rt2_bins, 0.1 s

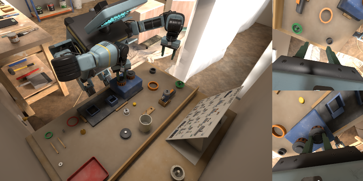R 337 -63 156, 1 0 -100, -42 -91 0, 31. L 456 250 233, 1 0 -100, -98 -21 -1, 60. Base. Camera 874 -552 835, -43 52 -74, 73 68 5

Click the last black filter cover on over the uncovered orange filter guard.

0 128 128 128 128 128 128 209 128 128 128 128 128 128 115 128 128 128
